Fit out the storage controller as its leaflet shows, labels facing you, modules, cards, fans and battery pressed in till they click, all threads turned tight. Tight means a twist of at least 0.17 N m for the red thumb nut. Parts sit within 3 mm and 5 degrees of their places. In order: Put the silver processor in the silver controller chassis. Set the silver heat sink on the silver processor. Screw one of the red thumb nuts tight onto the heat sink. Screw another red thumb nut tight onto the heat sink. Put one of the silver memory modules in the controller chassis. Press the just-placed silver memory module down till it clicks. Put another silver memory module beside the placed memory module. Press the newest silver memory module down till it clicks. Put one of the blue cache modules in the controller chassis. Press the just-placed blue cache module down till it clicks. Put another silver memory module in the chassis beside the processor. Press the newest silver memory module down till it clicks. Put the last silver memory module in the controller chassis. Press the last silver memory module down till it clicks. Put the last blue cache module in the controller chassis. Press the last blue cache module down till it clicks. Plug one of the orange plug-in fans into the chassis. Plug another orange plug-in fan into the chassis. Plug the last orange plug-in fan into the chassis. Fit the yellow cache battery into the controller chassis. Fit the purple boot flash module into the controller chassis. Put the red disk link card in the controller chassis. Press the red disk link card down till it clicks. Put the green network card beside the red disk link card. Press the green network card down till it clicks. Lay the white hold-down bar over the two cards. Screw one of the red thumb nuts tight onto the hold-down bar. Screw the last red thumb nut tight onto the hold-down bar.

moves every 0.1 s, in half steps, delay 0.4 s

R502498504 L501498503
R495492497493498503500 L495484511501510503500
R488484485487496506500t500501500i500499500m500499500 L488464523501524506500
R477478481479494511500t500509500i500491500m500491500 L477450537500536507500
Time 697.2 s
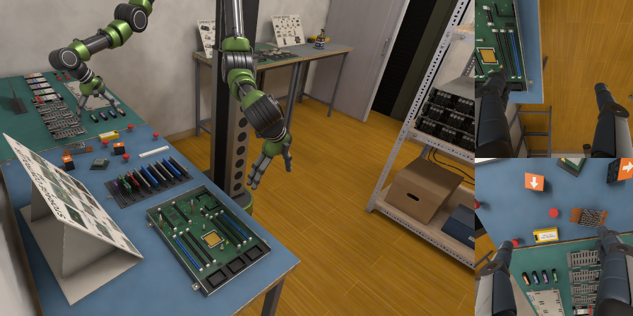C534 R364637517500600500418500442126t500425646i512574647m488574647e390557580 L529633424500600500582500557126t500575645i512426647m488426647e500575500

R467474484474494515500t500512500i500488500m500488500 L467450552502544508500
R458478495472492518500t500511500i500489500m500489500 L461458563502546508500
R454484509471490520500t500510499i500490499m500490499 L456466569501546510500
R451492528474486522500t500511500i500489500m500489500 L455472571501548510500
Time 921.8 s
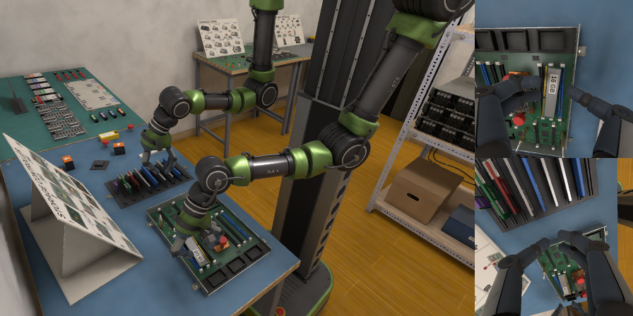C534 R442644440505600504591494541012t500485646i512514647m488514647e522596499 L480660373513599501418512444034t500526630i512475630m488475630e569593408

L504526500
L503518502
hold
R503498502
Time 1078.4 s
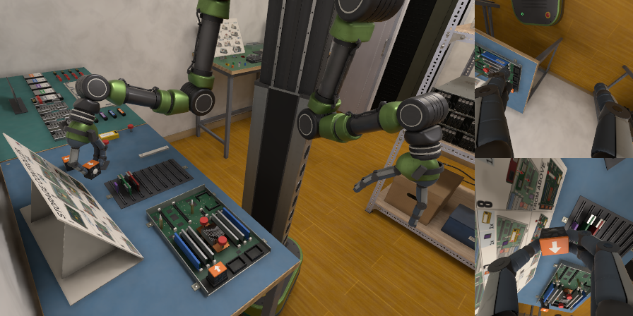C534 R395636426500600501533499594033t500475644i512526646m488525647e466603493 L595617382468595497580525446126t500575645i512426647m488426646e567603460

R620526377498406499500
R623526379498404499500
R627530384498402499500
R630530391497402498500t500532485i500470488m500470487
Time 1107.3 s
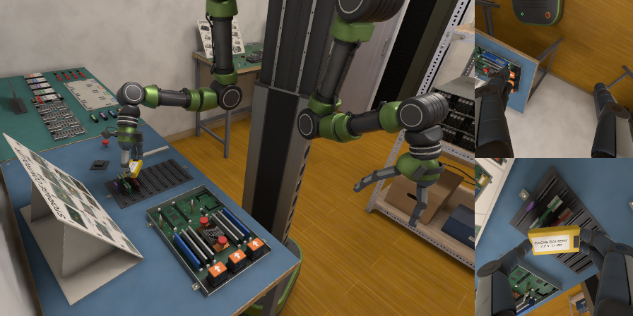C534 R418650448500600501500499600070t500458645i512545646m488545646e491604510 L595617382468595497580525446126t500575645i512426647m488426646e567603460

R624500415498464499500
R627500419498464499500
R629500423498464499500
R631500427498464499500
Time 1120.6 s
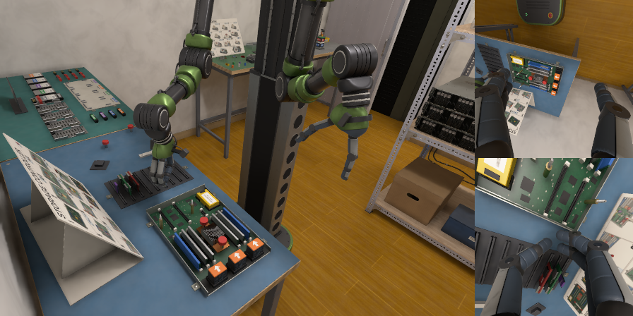C534 R444650433496597476476475406009t500487645i512513646m488513646e463578512 L556598404469595505565525428126t500575645i512426647m488426646e548585487

R436490519528392504500
R435490516524392499500
R434492515520390498500
R432492514511388497500
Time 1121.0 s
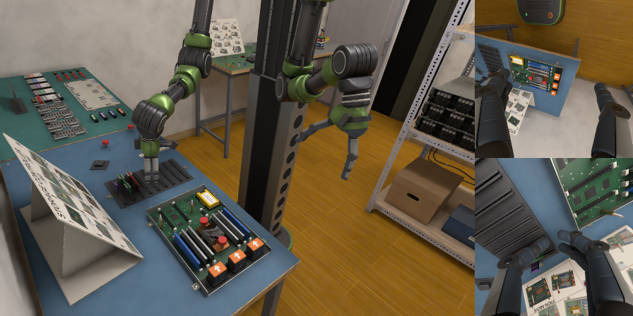C534 R434649436498599485535486407013t500484646i512514647m488514646e463577511 L556598404469595505565525428126t500575645i512426647m488426646e548585487

R432492514506388499500
R431492511501388498500
R433496512498390499500
R434502511497392498500
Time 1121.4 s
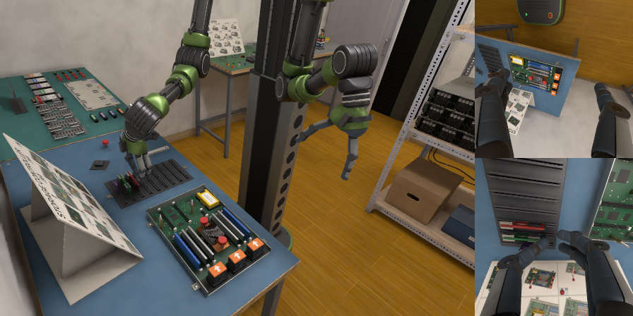C534 R423648438503600499582497443013t500484646i512514647m488514646e461577510 L556598404469595505565526428126t500575645i512426647m488426646e548585487

R440512509497398498500
R451520507496408500500
R465530506496426500500
R479540503496448500500
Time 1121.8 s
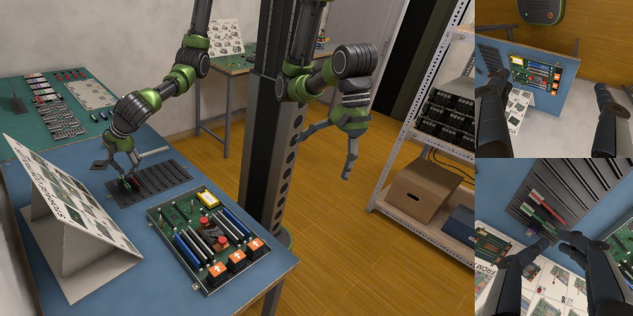C534 R412647440504600503600496502013t500484646i512514647m488514646e460580517 L556598404469595505565526428126t500575645i512426647m488426646e548585487

R491538504497468501500
R496526502497484501500
hold
hold
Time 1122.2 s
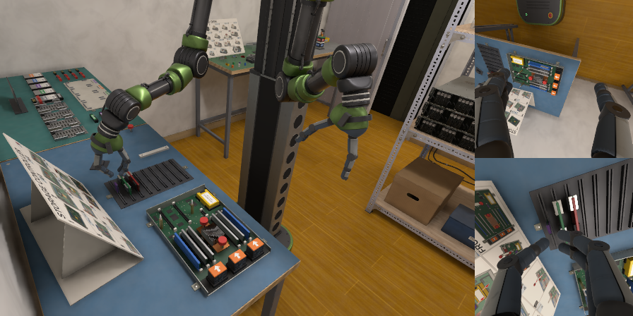C534 R404650440504600504585494552013t500484646i512514647m488514646e458581522 L556598404469595505565525428126t500575645i512426647m488426646e548585487

hold
hold
hold
hold
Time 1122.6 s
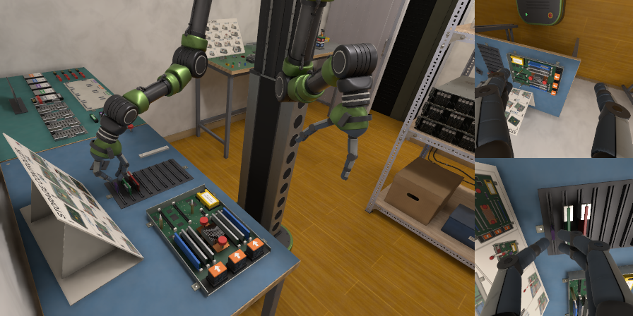C534 R403655441504600503577495563013t500484646i512514647m488514646e457581523 L556598404469595505565525428126t500575645i512426647m488426646e548585487

hold
R503498502
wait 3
R501508503
R500516504501500498500
R500526504
R499530502
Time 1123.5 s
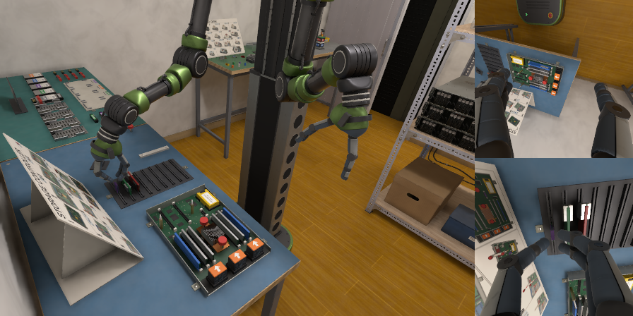C534 R403655441504600503577495563013t500484646i512514647m488514646e458581523 L556598404469595505565525428126t500575645i512426647m488426646e548585487

R499528502
R502522501t500504500i500496500m500496500
R501514503t500505500i500495500m500495500
Rt500505500i500495500
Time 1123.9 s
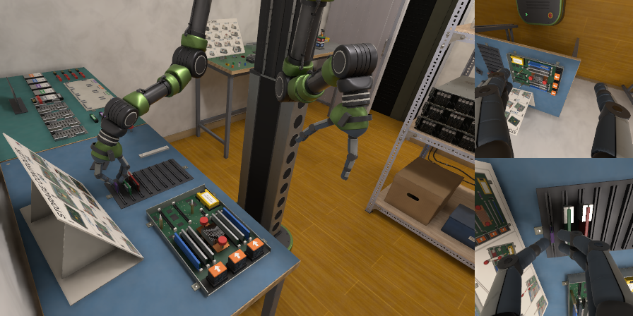C534 R403658441504600504577494563013t500484646i512514647m488514646e457581522 L556598404469595505565525428126t500575645i512426647m488426646e548585487

R501504503t500505500i500495500m500495500
Rt500503500i500495500m500495500
Rt500502499i500499499m500499499
Rt500507496i500495497m500495497
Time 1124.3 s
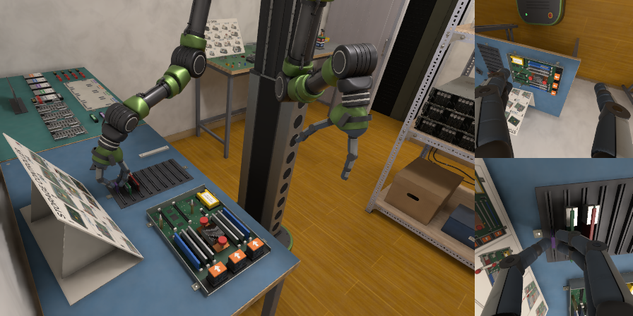C534 R403662441505600504577494563006t500488646i512511647m488511647e456580521 L556598404469595505565525428126t500575645i512426647m488426646e548585487

Rt500513493i500491495m500491495
Rt500516492i500488495m500488495
R502486501i500488495
R503464502
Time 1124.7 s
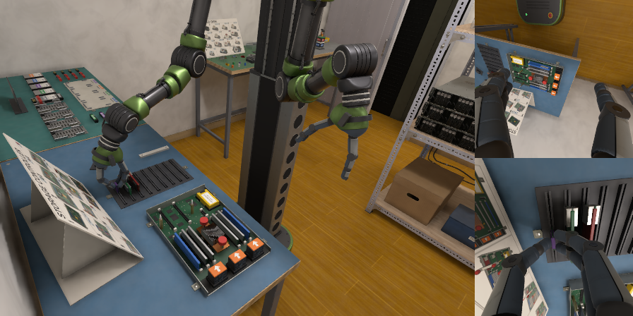C534 R403662441504600504577494563003t500489646i512509647m488509647e456580521 L556598404469595505565525428126t500575645i512426647m488426646e548585487

R514440497
R533420492
R560416483501500498500
R586426476
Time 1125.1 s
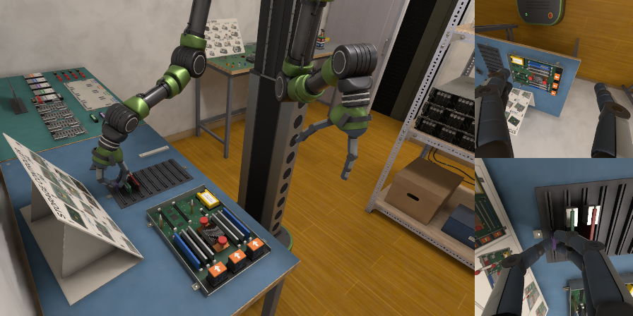C534 R403661441504600504577494563000t500491645i512508646m488508646e456580521 L556598404469595505565525428126t500575645i512426647m488426646e548585487

R609448469
R623468466501500498500
R628484465
R631492464502500497500
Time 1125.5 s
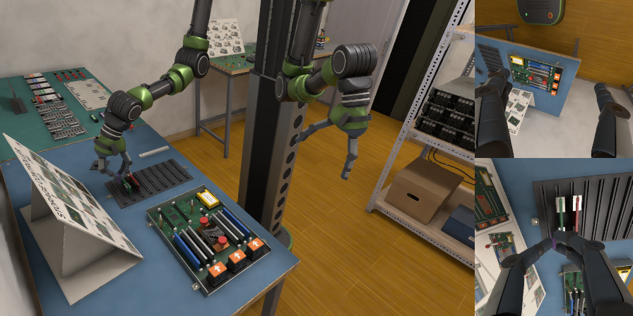C534 R409650439505600504577494563000t500491645i512508646m488508646e459581524 L556598404469595505565525428126t500575645i512426647m488426646e548585487

R631496464
R632496463
R631498464501500498500
R631500464
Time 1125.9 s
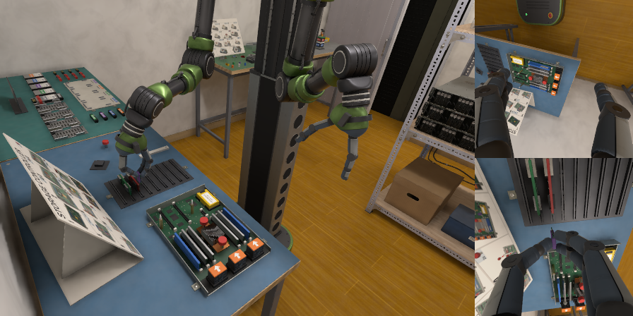C534 R428644434505600504577493563000t500491645i512508646m488508646e465582525 L556598404469595505565525428126t500575645i512426647m488426646e548585487

R631502464502500497500
R631504462
R624518465
R612540469
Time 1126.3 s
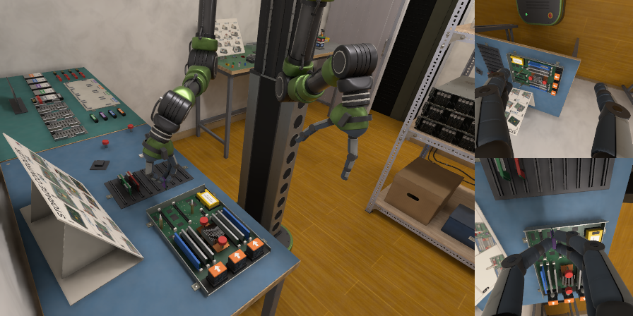C534 R449644428506600505577492563000t500491645i512508646m488508646e469582522 L556598404469595505565525428126t500575645i512426647m488426646e548585487

R587560479501500498500
R554570489
R525560497499500497500
R509538501
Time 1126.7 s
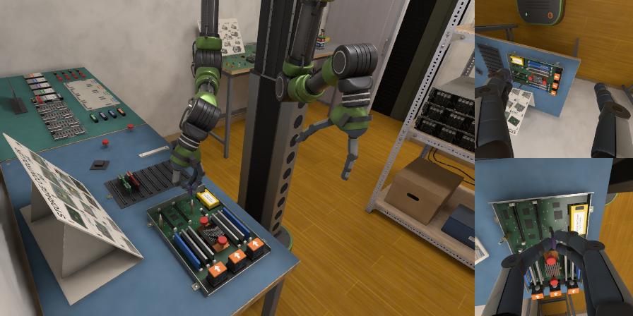C534 R470646422507600506577491563000t500491645i512508646m488508646e474580516 L556598404469595505565525428126t500575645i512426647m488426646e548585487

hold
R501504503t500514494m500488495
hold
hold
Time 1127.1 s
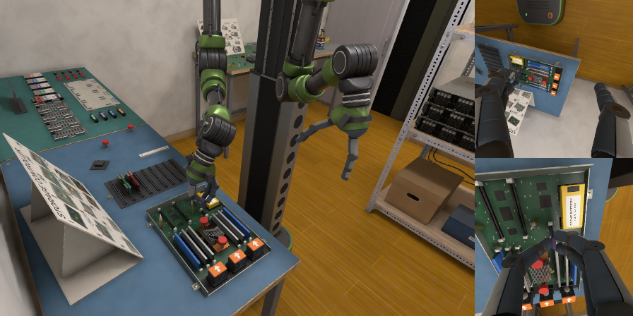C534 R479656419508599507577490563000t500491645i512508646m488508646e478577510 L556599404469595505565526428126t500575645i512426647m488426646e548585487

R499502502
R499506502
R497512501
R499516502
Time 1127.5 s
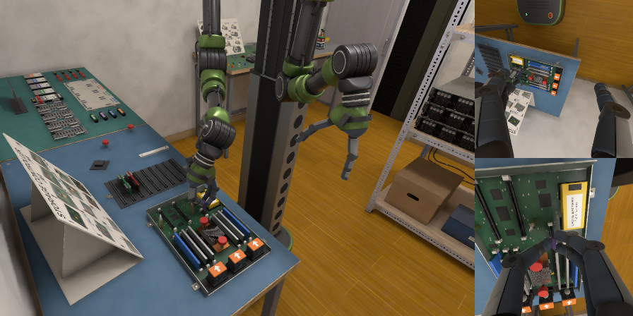C534 R479658419508599507577490563000t500491645i512508646m488508646e478577510 L556598404469595505565525428126t500575645i512426647m488426646e548585487

R501518503
R501518503
R503516507
R505516508
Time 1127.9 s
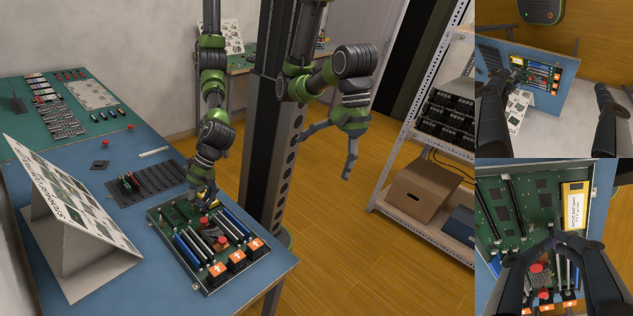C534 R479659419508599507577490563000t500491645i512508646m488508646e478577509 L556598404469595505565526428126t500575645i512426647m488426646e548585487

R503514507
R498512503
R496508500
R494506498
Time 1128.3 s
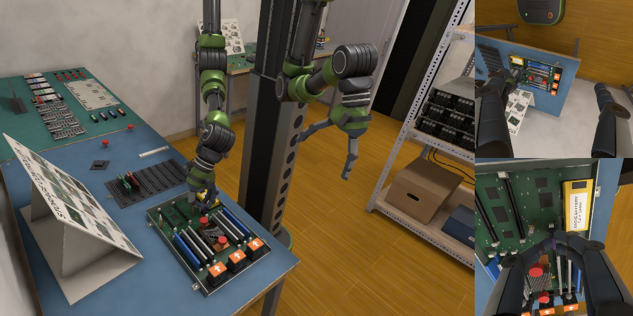C534 R479661419508599506577490563000t500491645i512508646m488508646e478576508 L556598404469595505565525428126t500575645i512426647m488426646e548585487

R497510501
R501514506
hold
hold
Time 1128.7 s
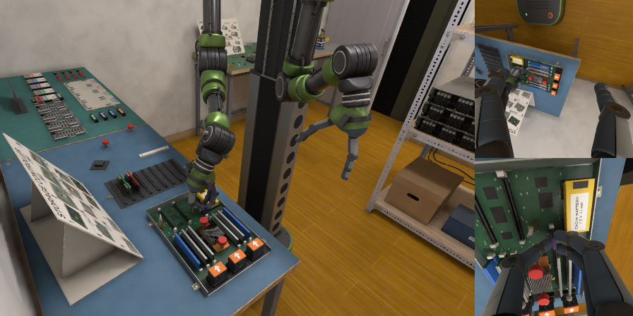C534 R479662419508599506577490563000t500491645i512508646m488508646e478576508 L556599404469595505565526428126t500575645i512426647m488426646e548585487

hold
R502502504t500516492i500486494m500486493
R501494503t500519490i500483492m500483492
R501494503
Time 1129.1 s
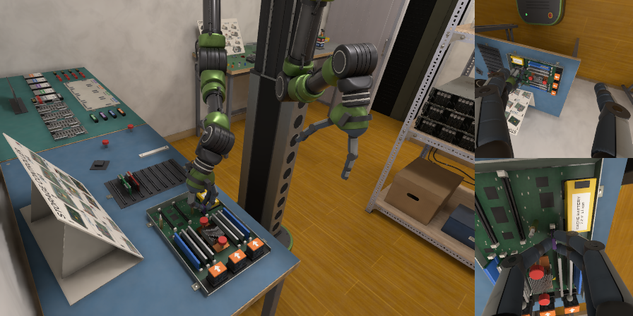C534 R479662419508599506577490563000t500491645i512508646m488508646e478576507 L556598404469595505565525428126t500575645i512426647m488426646e548585487

R499494502
hold
hold
hold
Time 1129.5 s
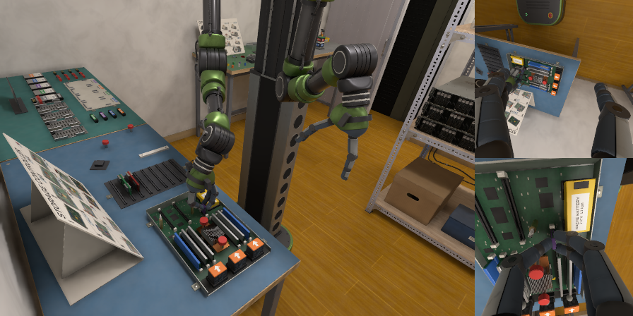C534 R479662419508599507577490563000t500491645i512508646m488508646e478576507 L556599404469595505565526428126t500575645i512426647m488426646e548585487

hold
L464496494500502500500
L427496485
L393514478501504498500
L379536474501504498500
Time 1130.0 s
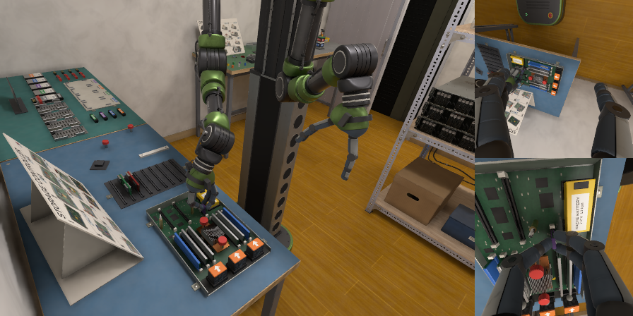C534 R479662419508599507577490563000t500491645i512508646m488508646e478576508 L556598404469595505565526428126t500575645i512426647m488426646e548585487

L372554474501506498500
L371562473
L369566472501504498500
L369568472501504498500
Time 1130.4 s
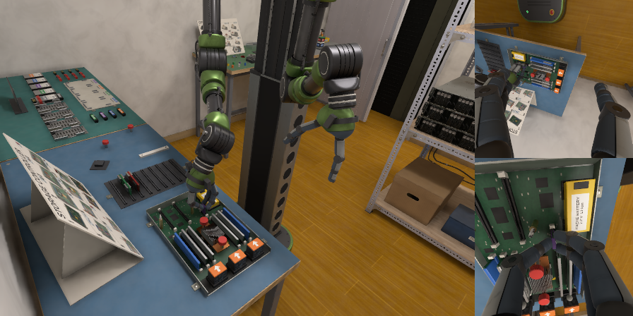C534 R479662419508599507577490563000t500491645i512508646m488508646e478576508 L545599401469595506564525428126t500575645i512426647m488426646e551585485

L369568472500506500500
L368568473500506500500
L369568472500504500500
L369568472500504500500
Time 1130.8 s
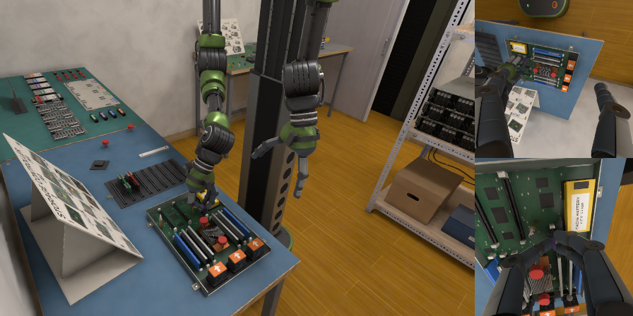C534 R479662419508599507577490563000t500491645i512508646m488508646e478576508 L524610395471595508563525426126t500575645i512426647m488426646e554586481

L369566472500504500500
L371566473500504500500
L375564473500504500500
R501496503 L387558476503504499500
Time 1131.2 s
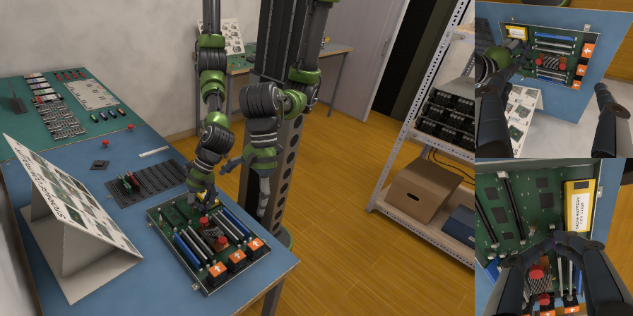C534 R479662419508599507577490563000t500491645i512508646m488508646e478576508 L503621390472596510561525425126t500575645i512426647m488426646e551586471

R502502504 L420540485
R504508505 L455520493500502500500
R504510505m500482491
R504512505
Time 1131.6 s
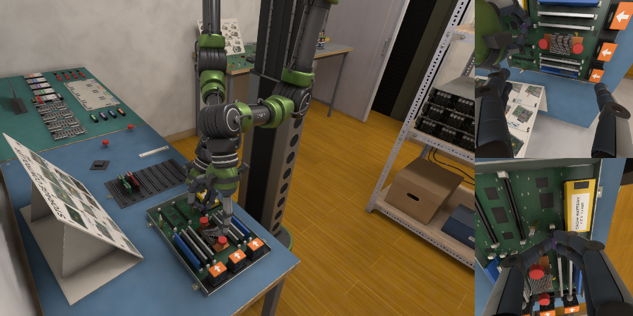C534 R479662419508599507577490563000t500491645i512508646m488508646e478576508 L483632385473596511559525423126t500575645i512426647m488426646e543585460

R502508504
R502502504t500515493i500487494m500487494
Rt500505498i500495498m500495498
R502500504t500499500i500501500m500501500
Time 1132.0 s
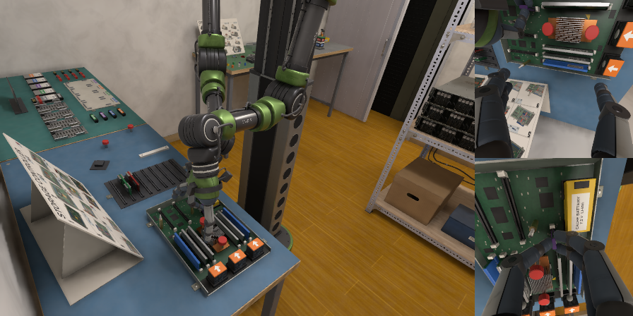C534 R479662419508599506577490563000t500491644i512508646m488508646e478576508 L475636383474596512558525423126t500575645i512426647m488426646e536583455

R502498504t500498500i500502500m500502500
R502494504t500497500i500503500m500503500
R501472506
R496448507t500497500i500503500m500503500
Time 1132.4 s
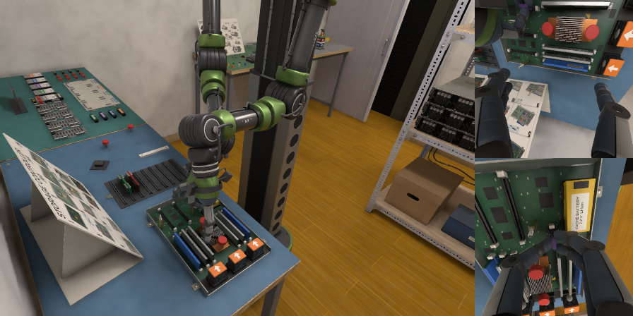C534 R479662419508599506577490563001t500491645i512509646m488508646e478576508 L475636383474596512558525423126t500575645i512426647m488426646e536583455

R471434520499500502500t500493500i500507500m500507500
R440432535
R411448551498500503500m500506501
R393466560498500503500i500503501
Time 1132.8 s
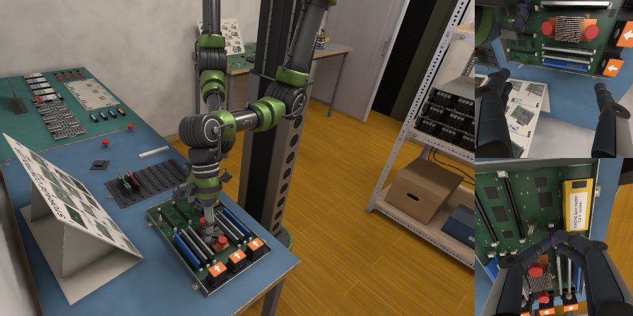C534 R479660419508599506577490563007t500487645i512511646m488511646e478577508 L475636383473596512558525423126t500575645i512426647m488426646e536583455

R383482566497500505500t500499501
R380488566497500505500m500501500 L501498503
R380492566497500505500
R380492566497500505500
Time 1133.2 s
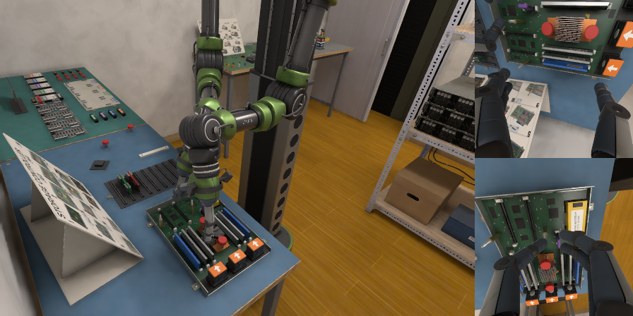C534 R469650424507600505577491563020t500481645i512517646m488518646e475580516 L475636383473596512558525423126t500575645i512426647m488426646e537583455

R380492566497500505500
R379492568497500505500
R379494568497500505500
R380496566497500505500
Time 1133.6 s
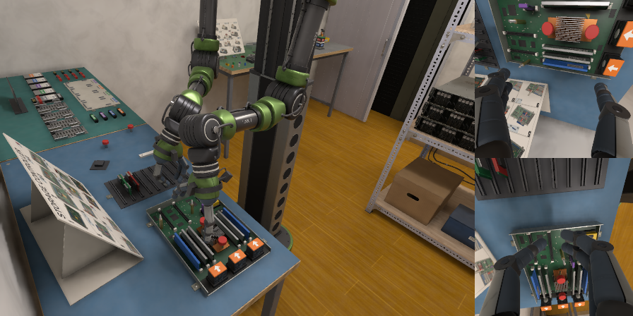C534 R450648434505600504577494563022t500480646i512519647m488519647e471583528 L475636383473596512558525423126t500575645i512426647m488426646e537583455

R384508564497500505500
R394520559
R424540546498500503500
R454552528
